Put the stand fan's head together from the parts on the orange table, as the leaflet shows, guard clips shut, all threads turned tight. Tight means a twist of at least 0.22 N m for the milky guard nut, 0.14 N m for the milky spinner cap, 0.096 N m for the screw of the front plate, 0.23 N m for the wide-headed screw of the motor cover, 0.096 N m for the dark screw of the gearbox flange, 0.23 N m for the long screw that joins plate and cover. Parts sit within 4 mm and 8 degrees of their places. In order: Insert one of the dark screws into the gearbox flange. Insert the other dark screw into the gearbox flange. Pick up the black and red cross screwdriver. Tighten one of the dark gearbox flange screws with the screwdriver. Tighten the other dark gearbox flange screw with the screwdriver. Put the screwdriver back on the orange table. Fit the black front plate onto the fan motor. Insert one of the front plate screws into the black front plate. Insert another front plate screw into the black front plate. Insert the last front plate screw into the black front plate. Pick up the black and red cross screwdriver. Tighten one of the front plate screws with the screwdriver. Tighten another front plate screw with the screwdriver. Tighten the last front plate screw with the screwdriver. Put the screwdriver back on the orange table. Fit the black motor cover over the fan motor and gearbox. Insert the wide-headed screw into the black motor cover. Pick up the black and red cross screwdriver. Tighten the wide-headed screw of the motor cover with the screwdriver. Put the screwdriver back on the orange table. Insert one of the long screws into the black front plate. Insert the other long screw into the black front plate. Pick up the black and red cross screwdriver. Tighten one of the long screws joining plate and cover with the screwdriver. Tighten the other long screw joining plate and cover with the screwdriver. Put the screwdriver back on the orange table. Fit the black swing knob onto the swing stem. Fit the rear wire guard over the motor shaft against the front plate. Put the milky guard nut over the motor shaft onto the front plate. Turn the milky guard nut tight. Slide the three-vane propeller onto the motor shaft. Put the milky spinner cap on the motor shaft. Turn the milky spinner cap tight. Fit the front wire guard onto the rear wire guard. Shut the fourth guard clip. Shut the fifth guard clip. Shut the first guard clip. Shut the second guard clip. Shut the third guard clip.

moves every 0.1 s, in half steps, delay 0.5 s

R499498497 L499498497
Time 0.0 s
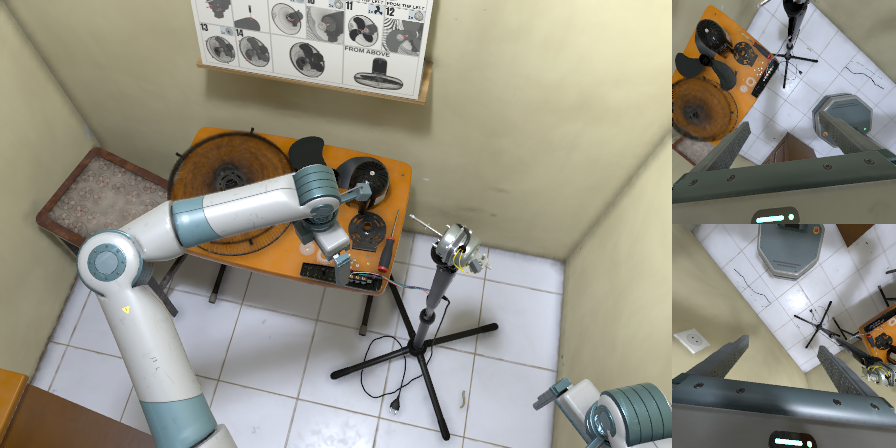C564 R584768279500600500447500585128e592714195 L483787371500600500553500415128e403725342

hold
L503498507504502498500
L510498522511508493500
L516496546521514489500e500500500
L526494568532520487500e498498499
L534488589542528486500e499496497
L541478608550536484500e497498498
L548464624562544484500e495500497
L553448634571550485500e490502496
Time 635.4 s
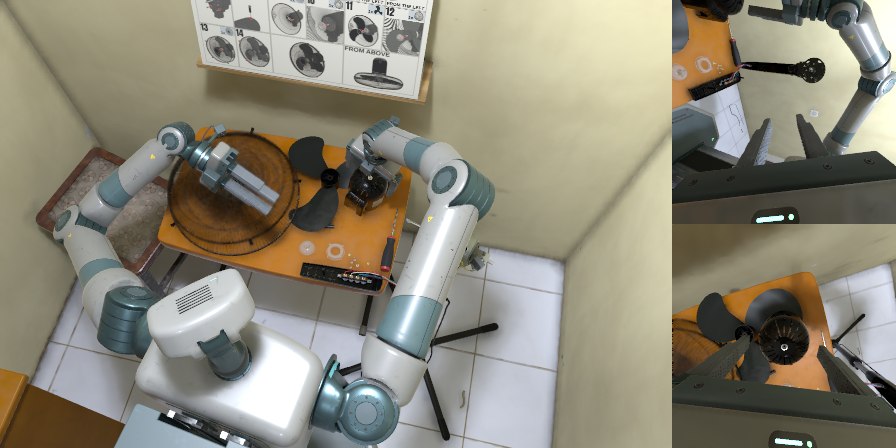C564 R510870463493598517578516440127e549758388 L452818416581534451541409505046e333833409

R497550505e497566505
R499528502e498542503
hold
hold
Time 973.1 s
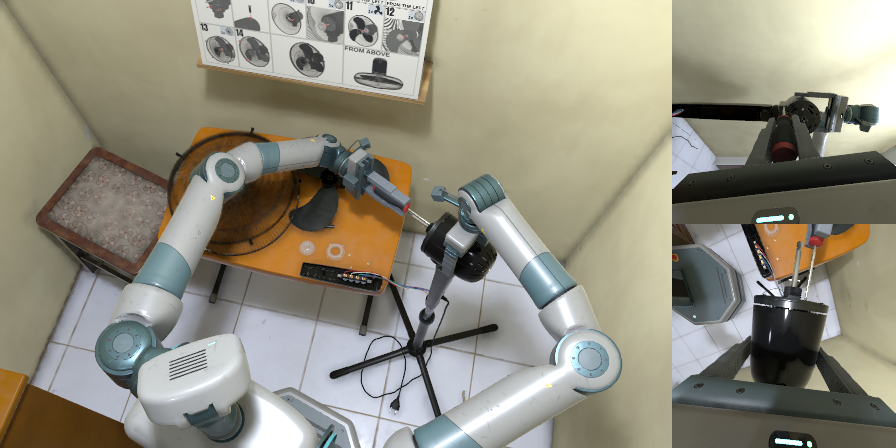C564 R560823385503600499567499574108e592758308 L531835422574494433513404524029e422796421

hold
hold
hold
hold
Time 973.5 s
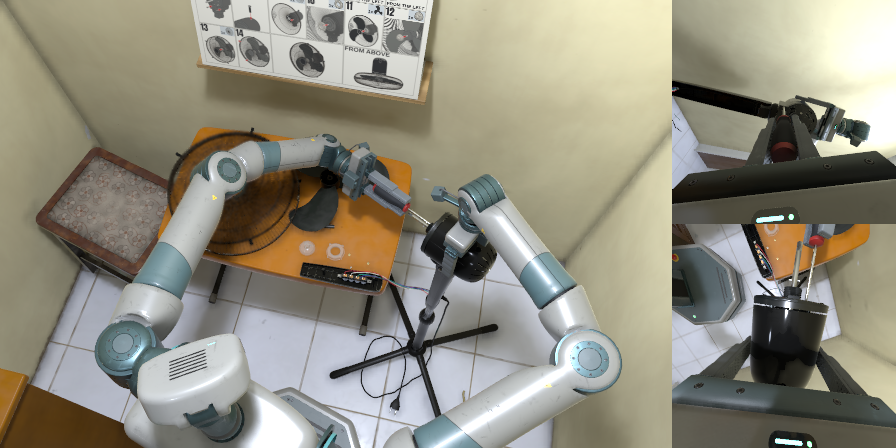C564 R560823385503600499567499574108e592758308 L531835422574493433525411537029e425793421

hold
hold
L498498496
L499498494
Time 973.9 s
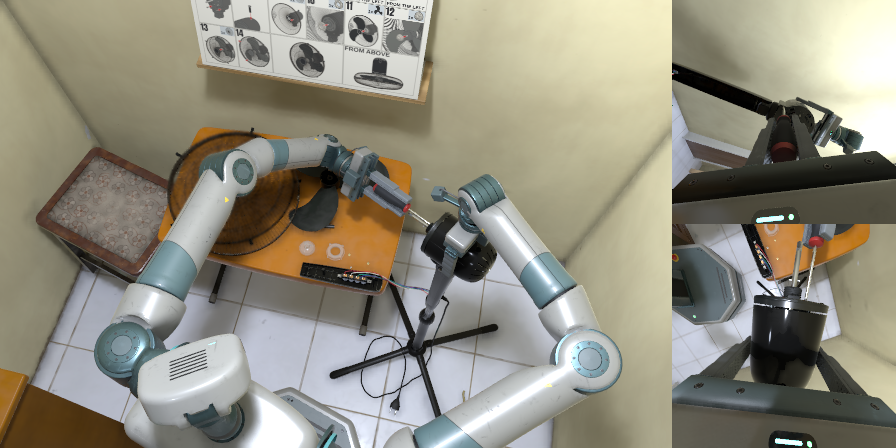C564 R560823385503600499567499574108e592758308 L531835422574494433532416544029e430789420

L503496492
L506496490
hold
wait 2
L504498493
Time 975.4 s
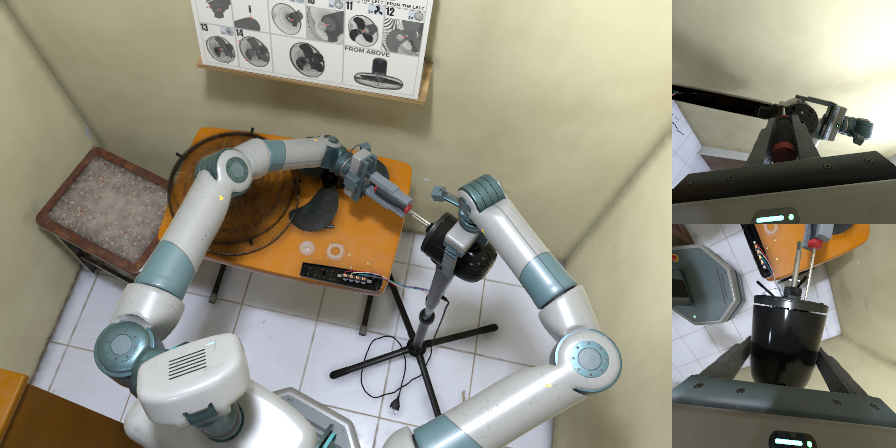C564 R560823385503600499568499574108e592758308 L532834421574494433509402519029e425792421

L508498491617490396500
L508498491617490396500e497532493
L508498491617490396500
L508498491617490396500
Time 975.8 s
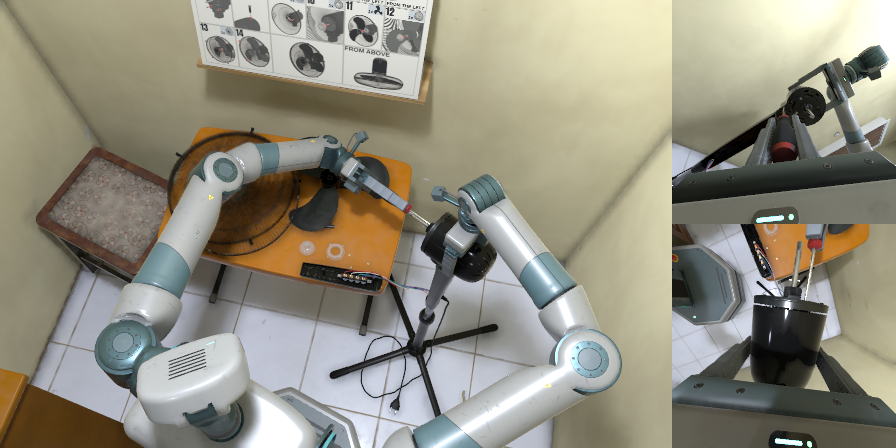C564 R560823385503600499568499574108e592758308 L532835421574494433458419460029e420798422

L508498491617490396500
L508498491618490394500
L506498490618490394500e501534491
L506498490617490396500
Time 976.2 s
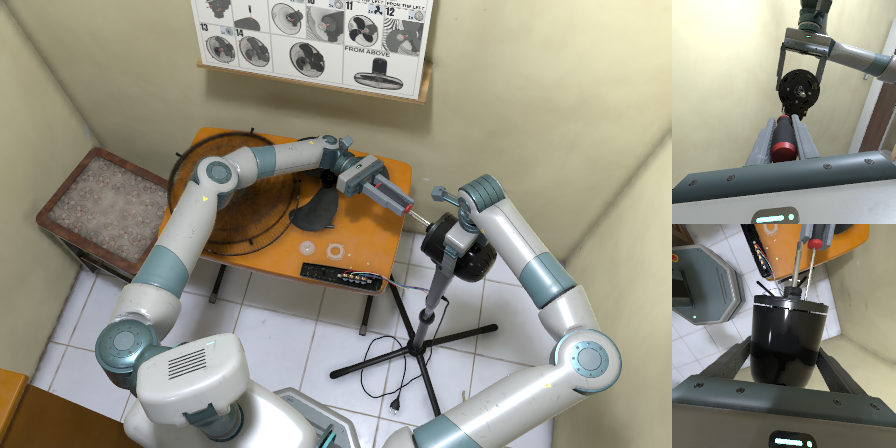C564 R560823385503600499568499574108e592758308 L532835421574494433433488427029e418802421

L506496490617490396500
L506496490617490396500
L506496490618490394500
L506498490618490394500e506536487
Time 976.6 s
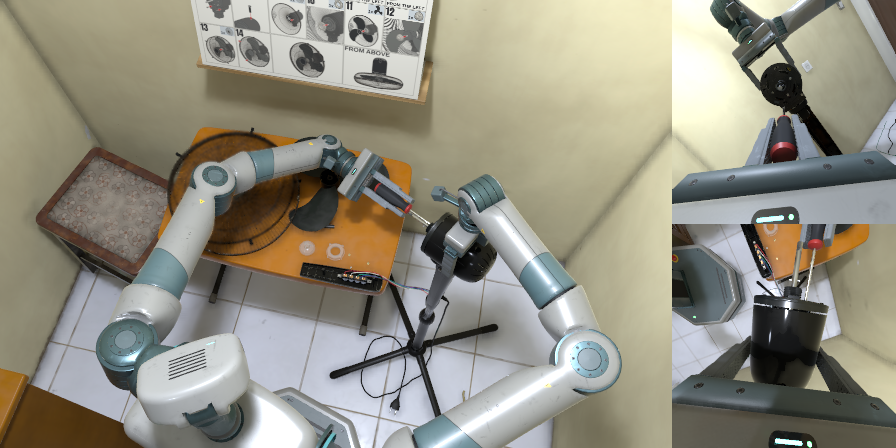C564 R560823385503600499568499574108e592758308 L532835421574494433453566442029e417808420

L506498490618490394500e508534486
L506498490615490395500e511534486
L506498490615490395500
L506496490615490395500
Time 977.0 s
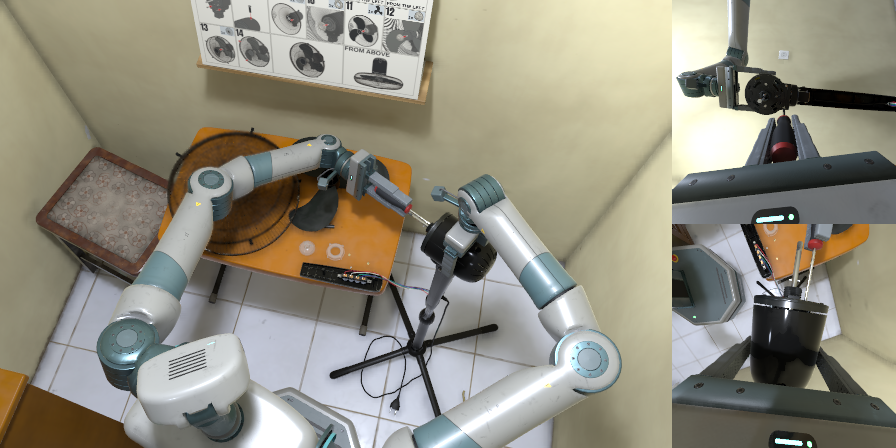C564 R560823385503600499568499574108e592758308 L532834421574494433503600495029e415812419

L506496490617490396500
L506496490611490402500
L506498490582494426500
L506498490549496455500
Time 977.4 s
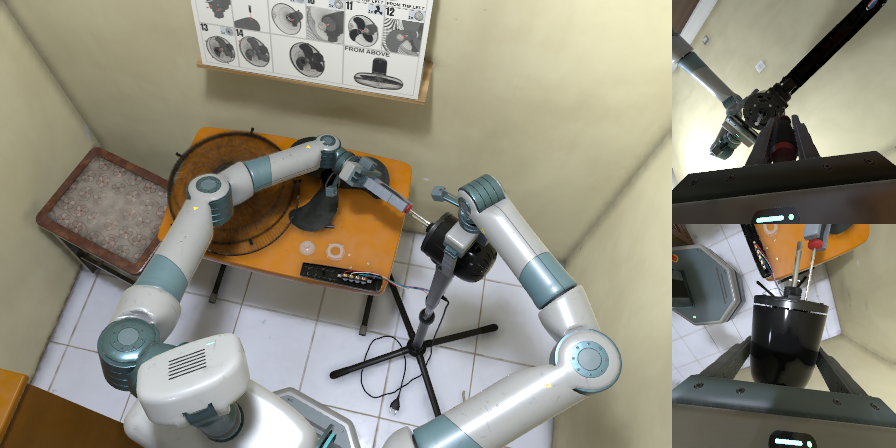C564 R560823385503600499568499574108e592758308 L532834421574494433553567552029e414817418

hold
hold
hold
hold
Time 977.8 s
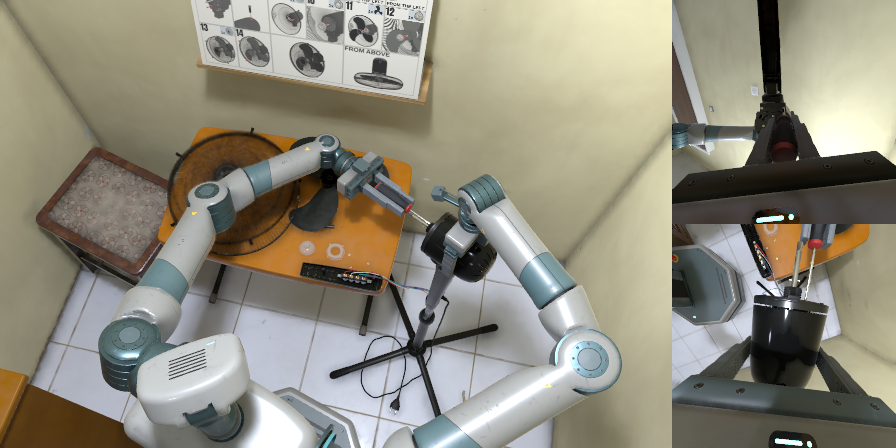C564 R560823385503600499568499574108e592758308 L532834421574494433567496574029e414822416

L506496490533498469500e515504495
L506496490570494437500e514512492
L506496490597492412500
L506498490603492406500
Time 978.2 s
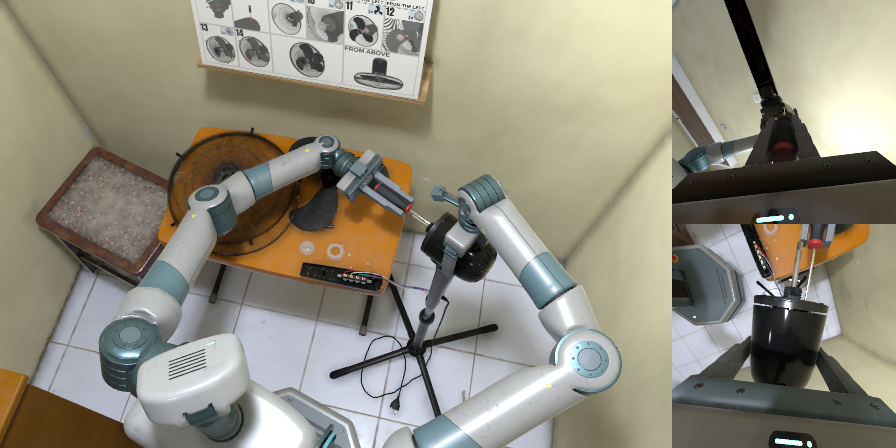C564 R560823385503600499568499574108e592758308 L532834421574494433565484574029e414823415

L506498490578494428500
L506498490545496458500
hold
hold
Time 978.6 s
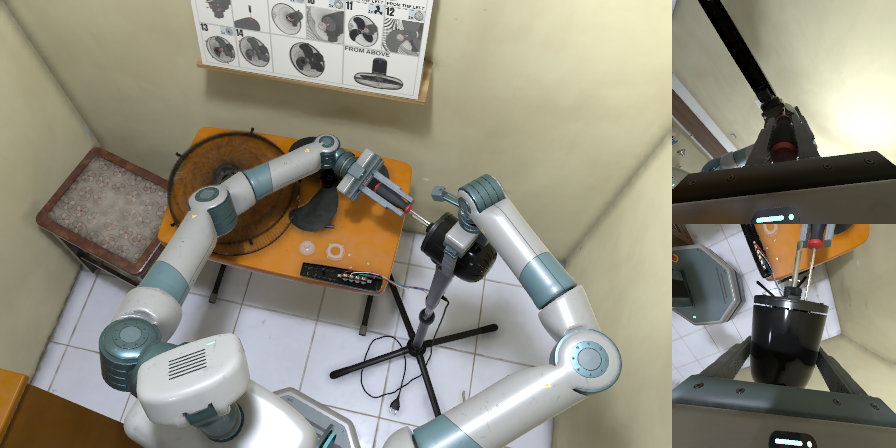C564 R560823385503600499568499574108e592758308 L532834421574494433555449566029e415824415

hold
hold
L503496492
L499498497
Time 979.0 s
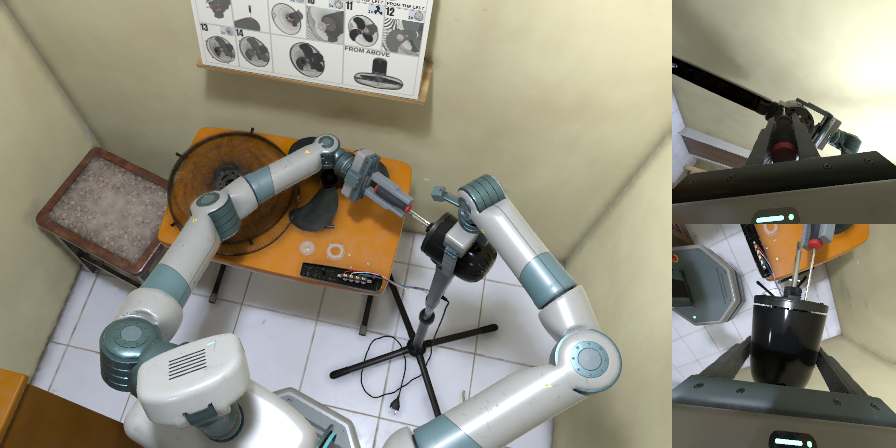C564 R560823385503600499568499574108e592758308 L532834421574494433533417545029e415827413

L494498501
R500498500500500500520 L491498504
R500498500 L490498505501500498500
hold
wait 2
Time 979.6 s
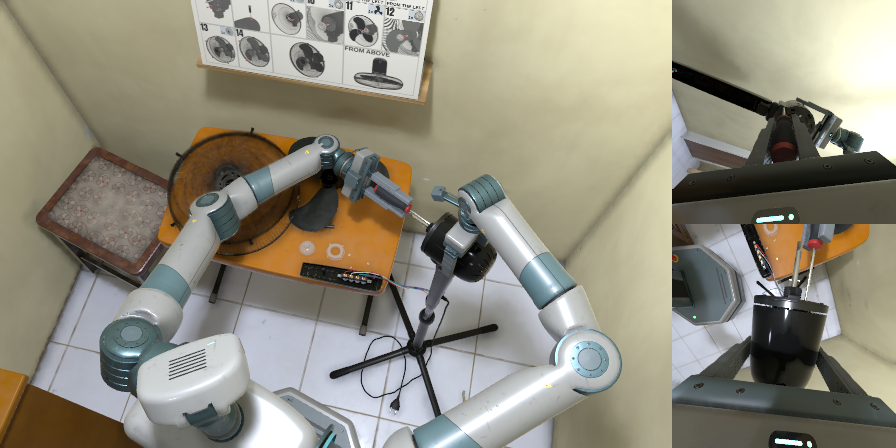C564 R560823385503600499568499574108e592758308 L532834421574494433533416544029e415827413

hold
hold
hold
R497458498 L466498498502502501500
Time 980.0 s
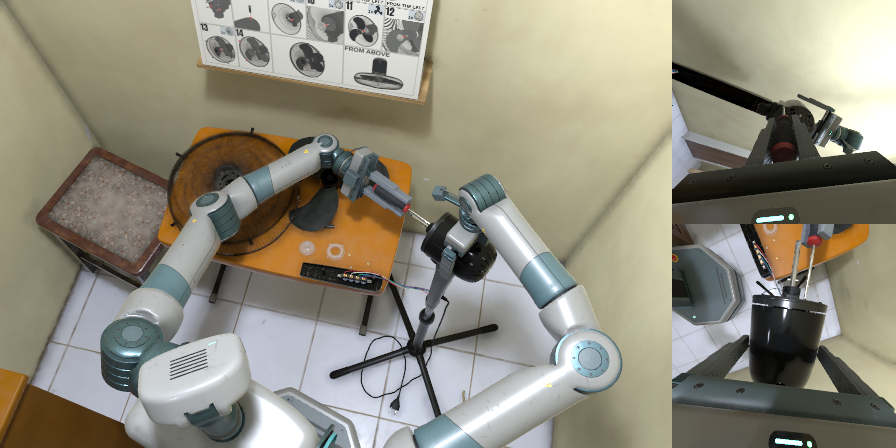C564 R560823386503600499568499574128e592758308 L531835422574493433532416544029e415827413

R496418500 L436498493504502505500
R493388500 L415496463510506514500
R491380499501500498492e478440505 L411492428516510519500e380478522
R483384497501488498500 L412490396522510525500e370464523
R474390493499472497480 L412488377524508526500e368452519
R448420484496442495500 L410486368525506525500
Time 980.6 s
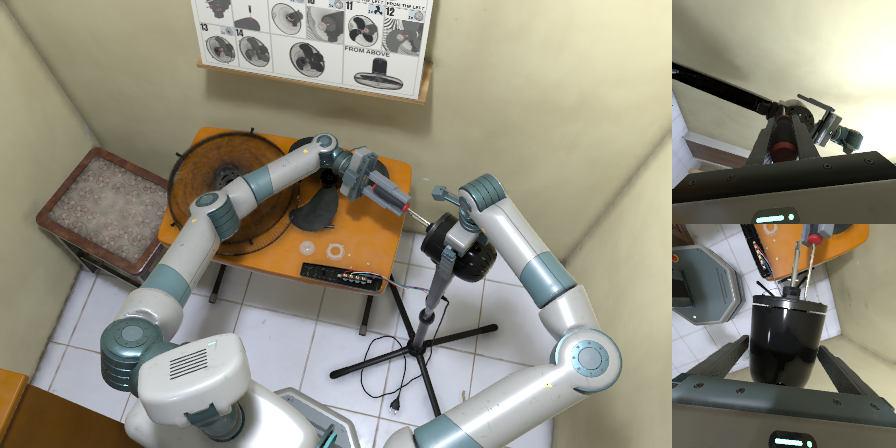C564 R560821386503600499568499574128e592756308 L529835422574494433532416543029e411828414

R422460475494410491479 L408484365524502522500
R402498467493386489500 L408482365523498519500
R395518465491372487479 L409480366521496515500e383440495
R390524464490366486500e472490537 L411476367519494512500e390438491
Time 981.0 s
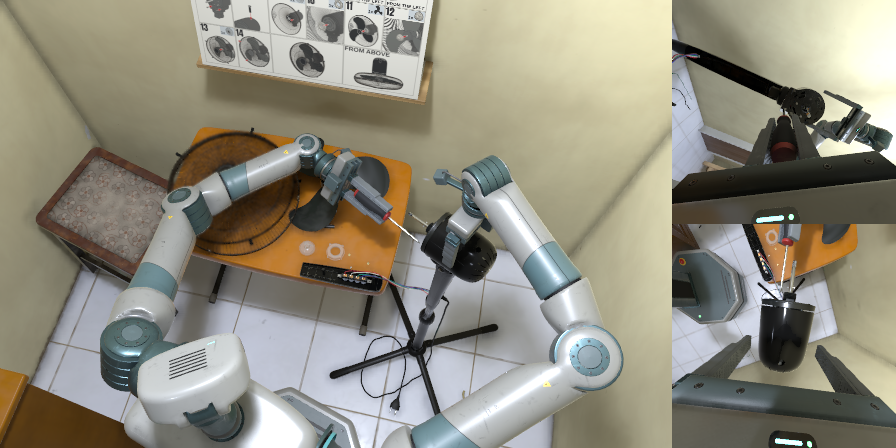C564 R559802386503600500566498575105e589746308 L515834412571508430543416535029e390823417

R391526463489366488480e465478537 L413476368515492507500e396440485
R390526462487366487500e463480541 L429478394511492502500
R391526460487366487488e463494548 L455484432
R392526461487366487500e462504554
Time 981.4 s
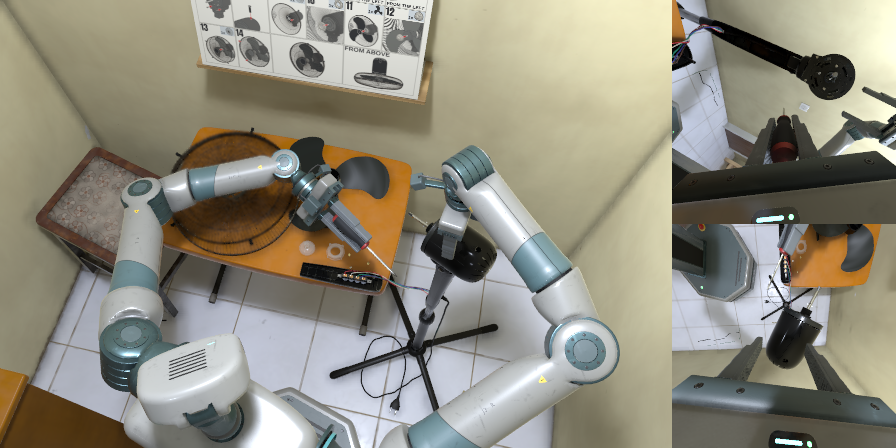C564 R547796382508600499524499597064e585744312 L501832391569525433553418524029e369814418

R394528462486366484497e458508559
R395528460486366484500e455510561
R394526458487366483500
R393524457486366482500
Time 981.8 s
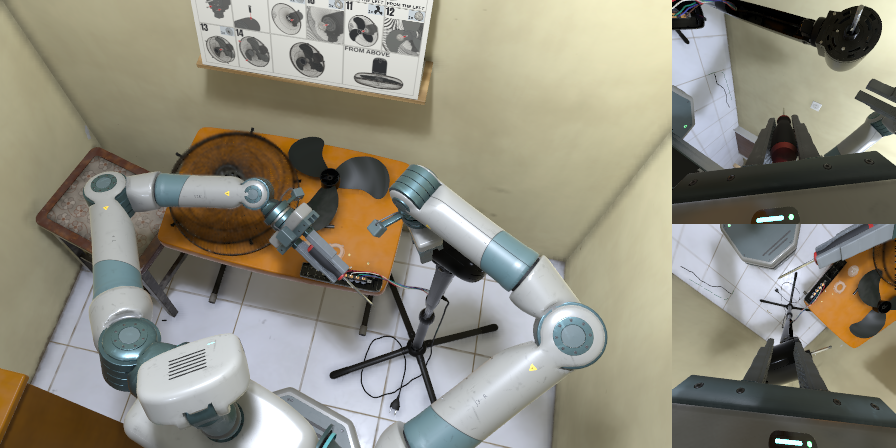C564 R530800377516599502453506588026e580741318 L489828373572533439555419520029e355806416

R394526455486368482500
R398534460486372482500e437518567
R405544464487378483500
R432560477492404486500
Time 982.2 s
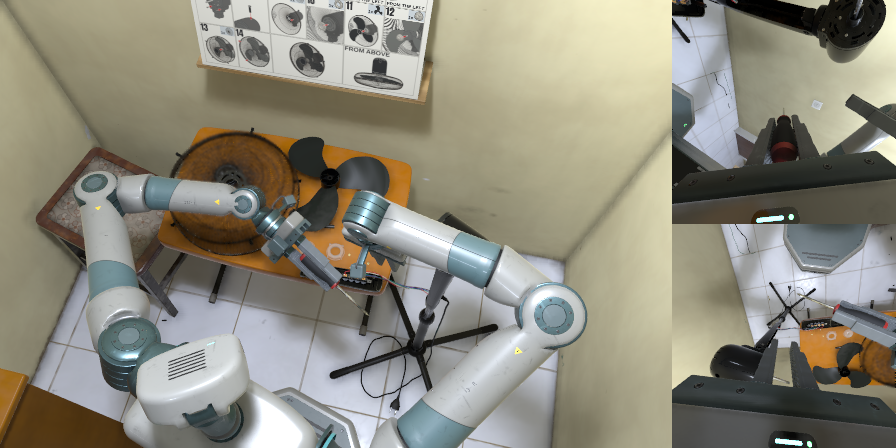C564 R513805372521598508407517533023e573741328 L487828371572533439554418519029e354806416

R468576492495440492500
R493568500
R503544502
hold
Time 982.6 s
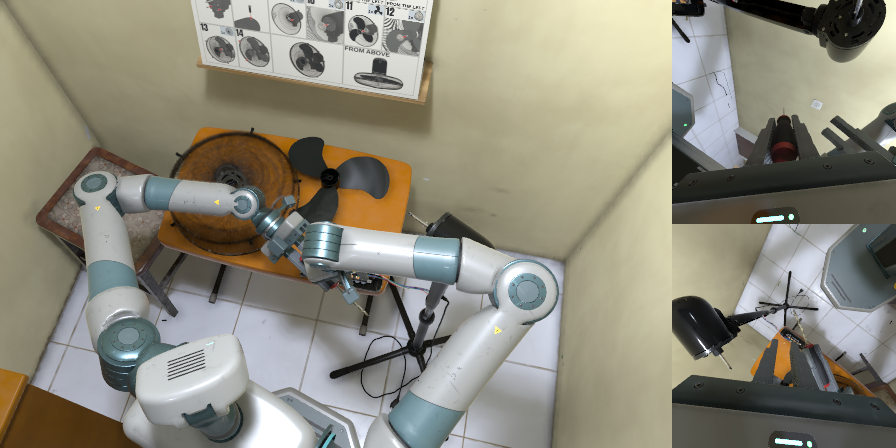C564 R496810365522596516411527463023e563744338 L487828371572533439554418519029e354806416

hold
R499500497
hold
hold
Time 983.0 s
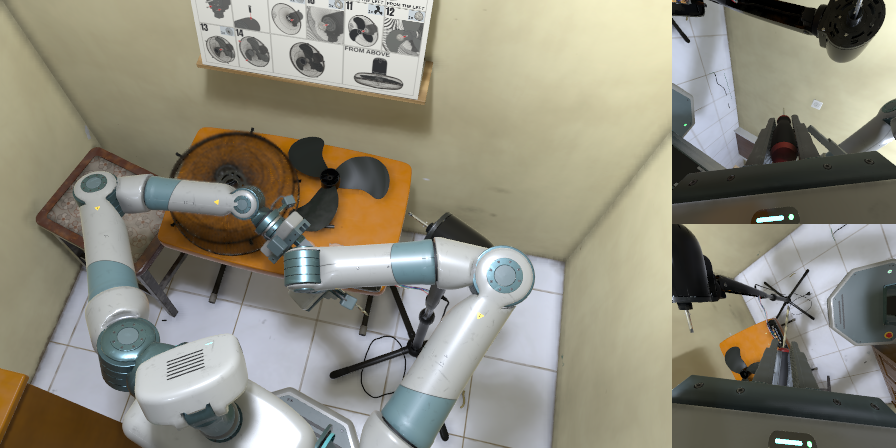C564 R490820364520596521430529435023e561751343 L487828371572533439554418519029e354806416

hold
hold
R502498497 L502498497
hold
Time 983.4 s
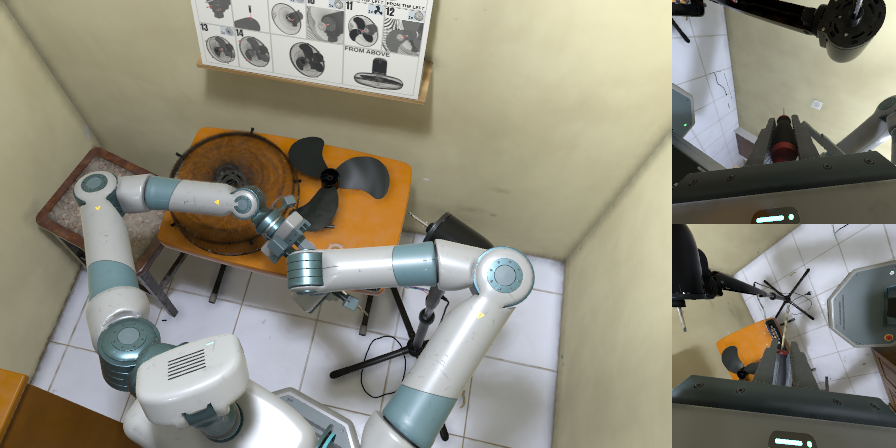C564 R490822365520596521430529434023e561752343 L487828371572533439554418519029e354806416

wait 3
R506518501
R508536505501498498500
R513552510
R513554510
R509540508
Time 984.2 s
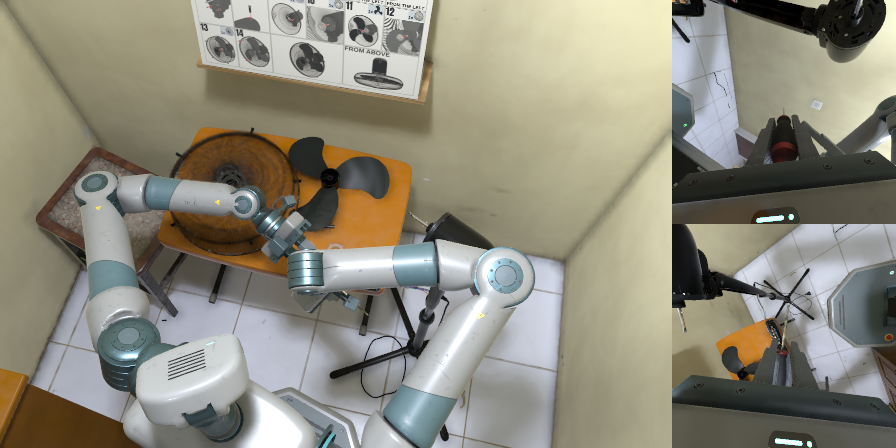C564 R491822364520596521430529434023e561752343 L487828371572533439554418519029e354806416

hold
R503508499500500500500
hold
hold
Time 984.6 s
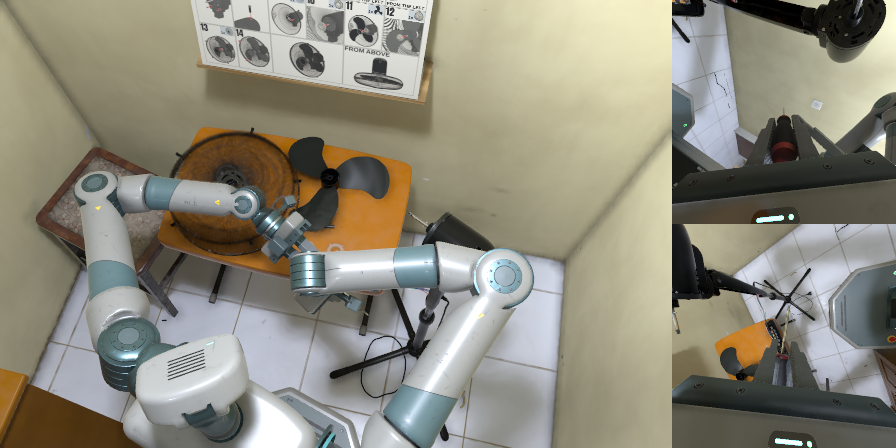C564 R492828366520596521431529434023e562757344 L487828371572533439554418519029e354806416

hold
R499498497500500500477
hold
L502498497
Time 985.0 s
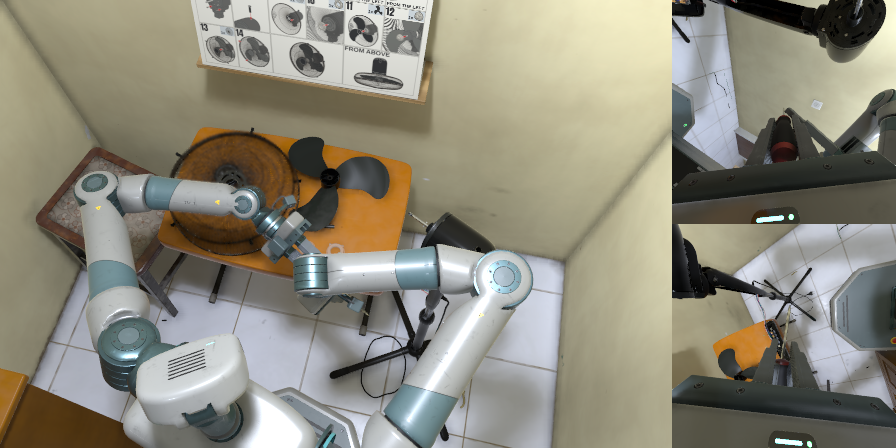C564 R493832367521596521431529434023e563760344 L487828370572533439554418519029e354806416

hold
hold
hold
L502500497502500501516
hold
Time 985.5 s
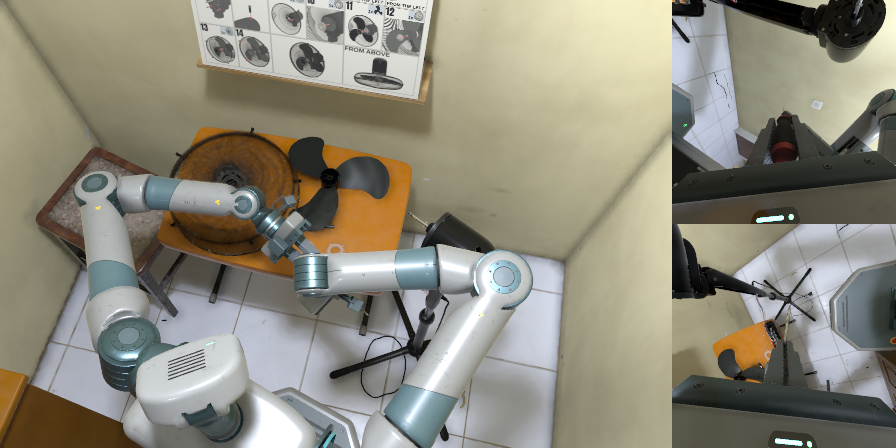C564 R493832367521596521431529434004e563760344 L487828371572533439554418519029e354806416

hold
hold
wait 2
L472484522
L442470548
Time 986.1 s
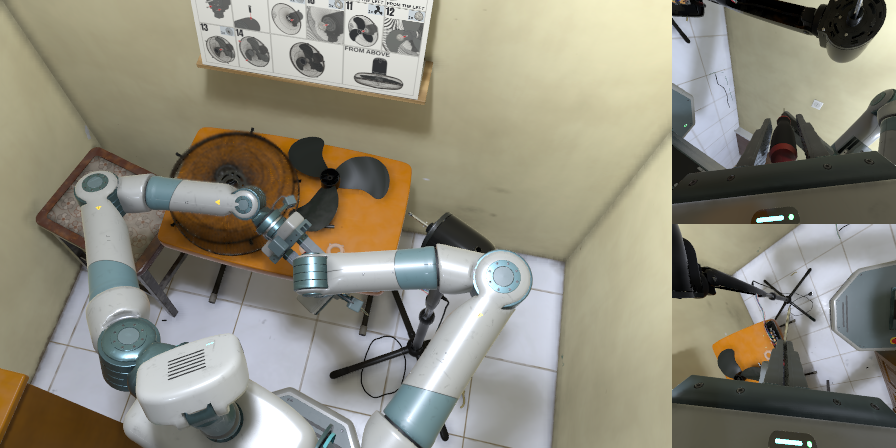C564 R493832367521596521431529434004e562760345 L488828370572534439555418519045e355806416

L416458570
L406454576
L403454576e423468464
R504500500500506500500 L403454576e428466464
R510512518501540506500 L400458577e435468464
R514524537502580508500 L399462576e440470465
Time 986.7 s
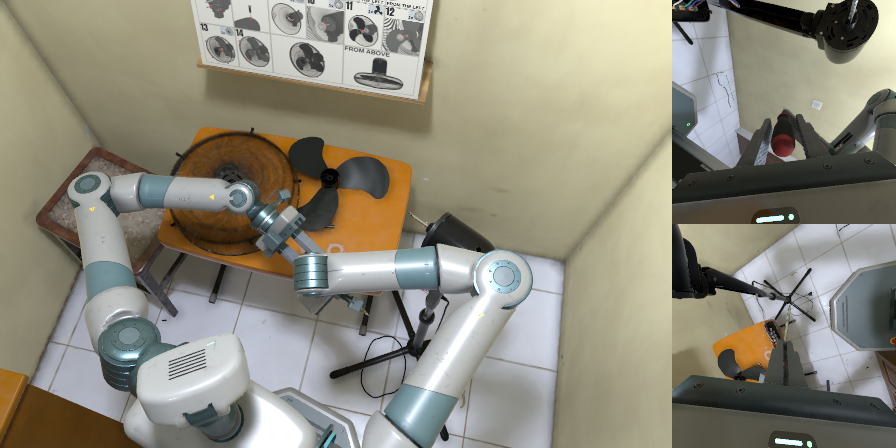C564 R493832367521596521431529434004e562760345 L479824378572534439555418519045e348804413

R518536554504612512500e489528514 L394468575e444470465
R520542562507628511500 L397472570
R524544567511634509500 L424480549
R525546570515636507500 L458486526
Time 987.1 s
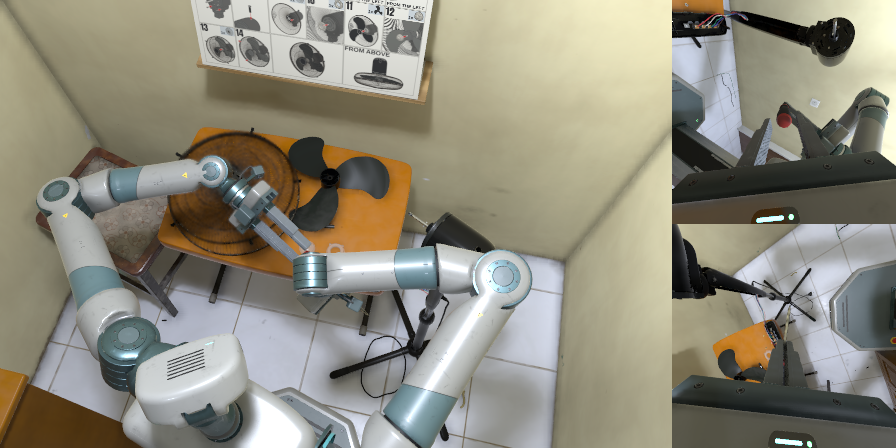C564 R493832367521596520428529437004e562760345 L465818389572534439555418519045e335799407

R525546572517638503500
R526548575521638501500
R526550580525640497500
R524550583529640495500
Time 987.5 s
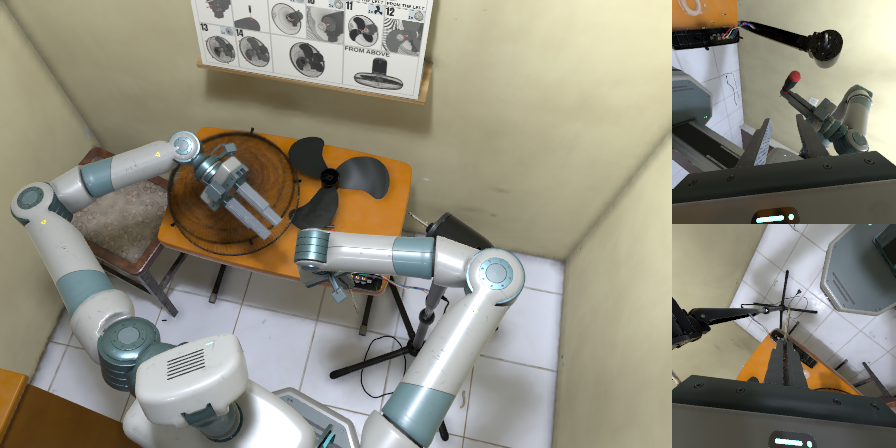C564 R496838377524597507403525494004e560765347 L449814401572534439554418519045e326794401

R524552586534638491500
R527552590538638488500
R525552591542636486500
R526550594547634485500
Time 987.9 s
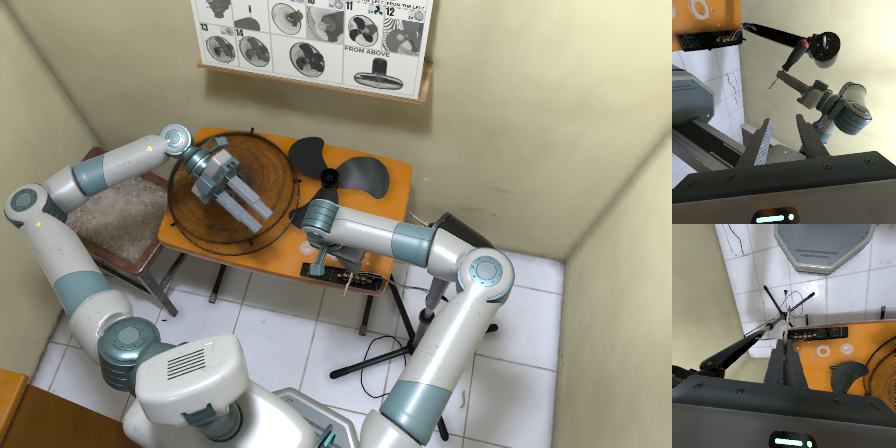C564 R500846389525597497427521565004e557772350 L448813402572534439555418519045e326794401

R522550596553630483500
R522548596557626481500
R520548597561622482500
R518550596567618483500
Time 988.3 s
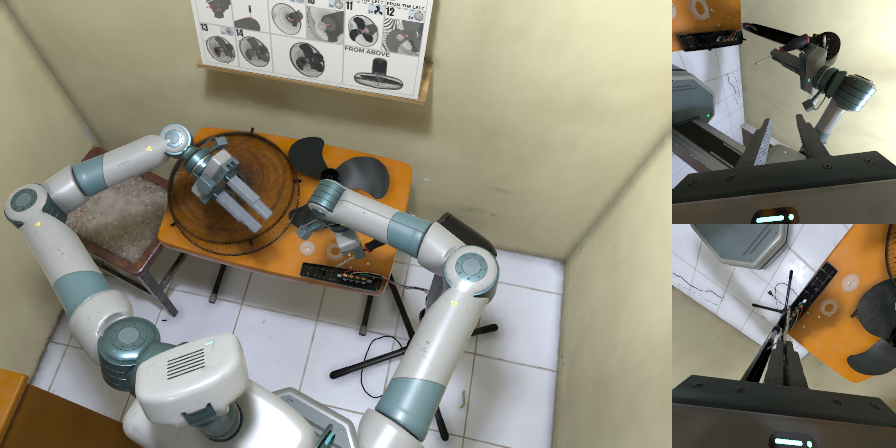C564 R504855403527596495493508599004e552778354 L447813402572534439555418519045e325794401

R518550596572614483500
R517552593577610487500
R516554592579608490500
R514552587579600495500
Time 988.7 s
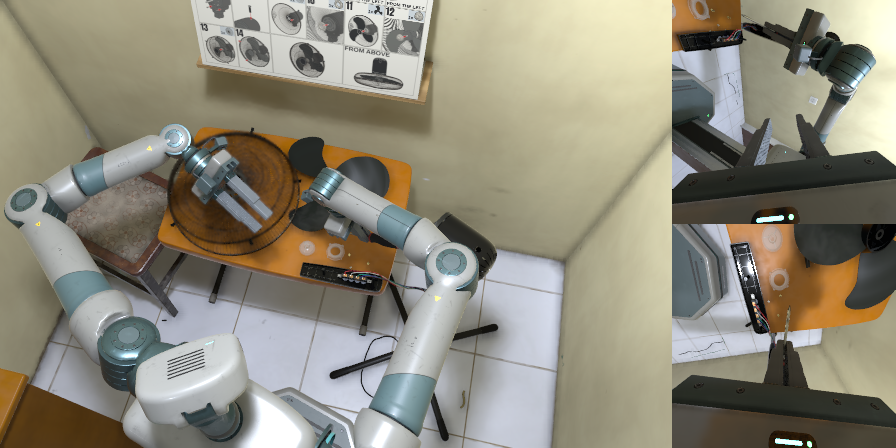C564 R507863418534594500558479578004e543784359 L448813402572534439555418519045e326794401

R509538562560572498500
R507520535
hold
L500498496
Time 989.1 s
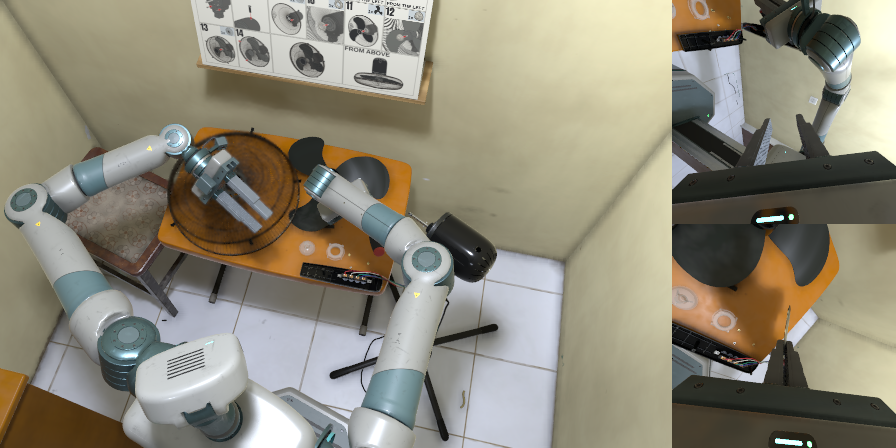C564 R510872434545589510587453517004e533792362 L448813402572534439555418519045e326794401

hold
hold
hold
hold
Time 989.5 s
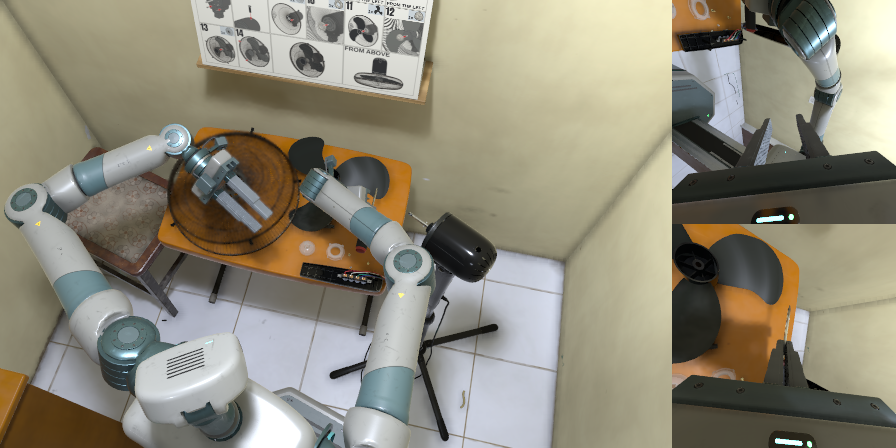C564 R512877442551584518585453478004e527798363 L448813402572534439555418519045e326794401

R499496497
R498496496
hold
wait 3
Re493514500
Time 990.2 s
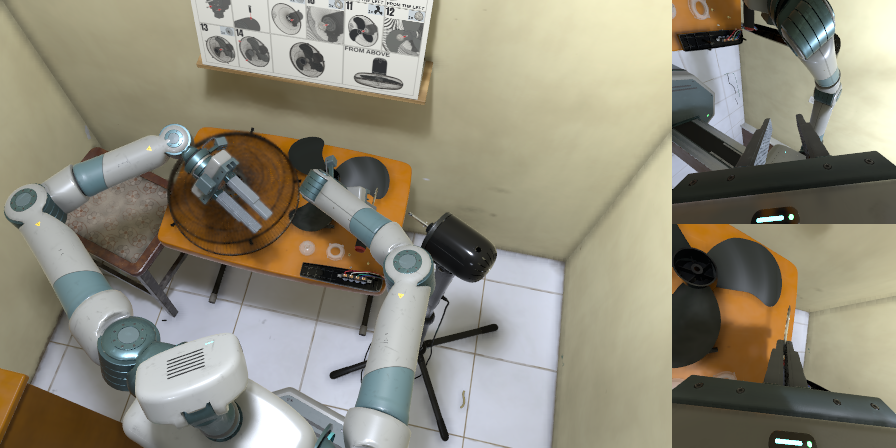C564 R512877442551584518585453477004e527798363 L447813402572534439555418519045e325794401

Re497534493
Re497554489
Re491570487
Re488572485
Re485574483
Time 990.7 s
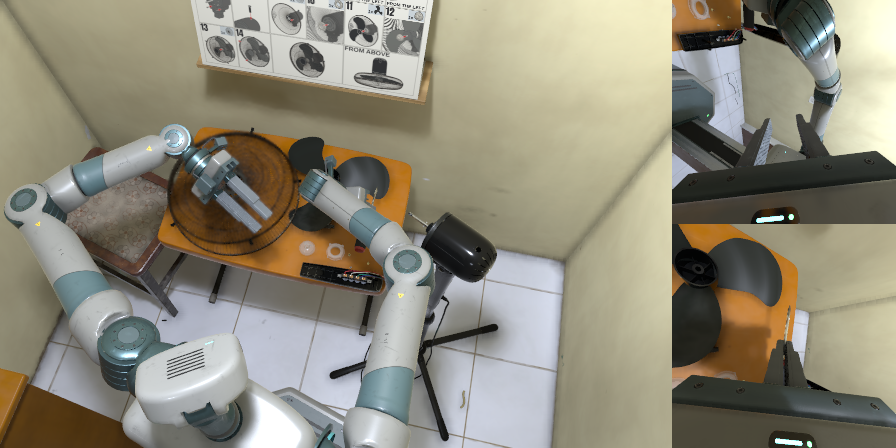C564 R511877442551584518585453477004e527798363 L447813402572534439555418519045e325794401

R504496498e480572483
Re473570483
Re468566483
Re464564482
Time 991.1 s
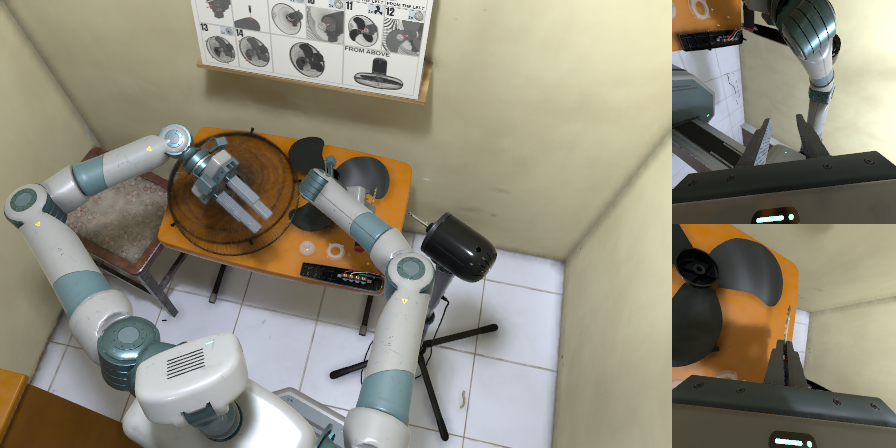C564 R511877442550584518586454478004e527807361 L447813402572534439555418519045e325794401

Re458562483
Re458554483
hold
hold
